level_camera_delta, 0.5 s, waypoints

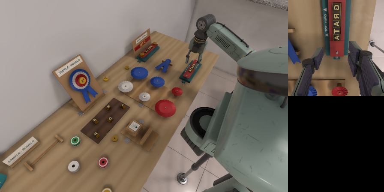R 319 614 762, 0 100 0, 83 0 -56, 50. Base. Camera 1586, 3 78 63, 100 -4 0

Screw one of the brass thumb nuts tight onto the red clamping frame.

R376494337499505501486
